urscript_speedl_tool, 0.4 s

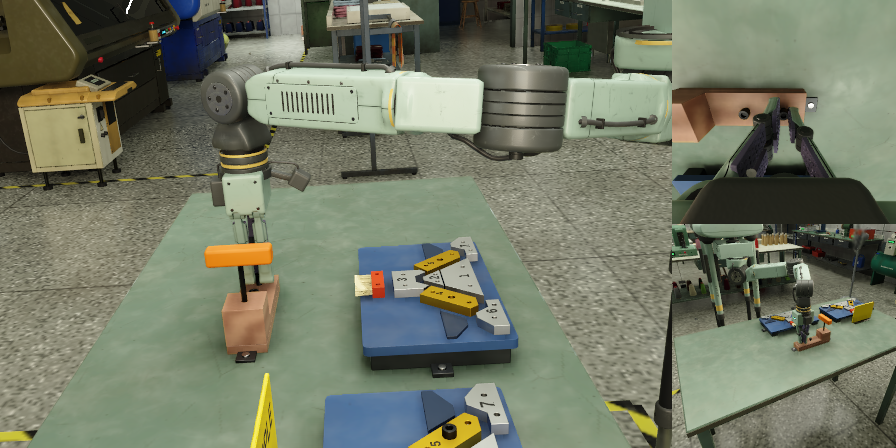R -138 398 926, 0 100 0, 1 0 100, 10. Base. Camera 446, -2 34 94, 100 7 0

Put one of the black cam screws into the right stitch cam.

speedl(in_tool([-0.053, -0.002, -0.084, 0.06, 0.30, -0.07]), a=5)
rq_move(255)
set_base([0.000, 0.000, 0.000])
